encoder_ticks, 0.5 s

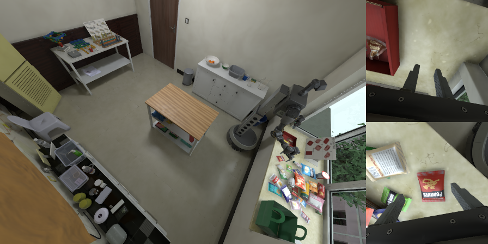R joints 12 -3 41 93 -69 -98 -22, 439 -380 709, 12 -4 -99, -76 64 -12, 100. L joints 1 2 -14 106 39 -89 -24, 463 236 737, 30 -2 -95, -1 100 -3, 32. Torso joints 772. Base. Camera -522 -1715 2180, -24 50 -83, 80 59 12
2179,2009,2511,3105,1263,937,1796,100,2062,2074,1883,3255,2496,1036,1775,32,772,0,0,2048

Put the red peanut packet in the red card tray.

2194,2096,2340,2934,1365,1006,1922,100,2061,2074,1884,3256,2496,1036,1774,32,772,0,0,2048
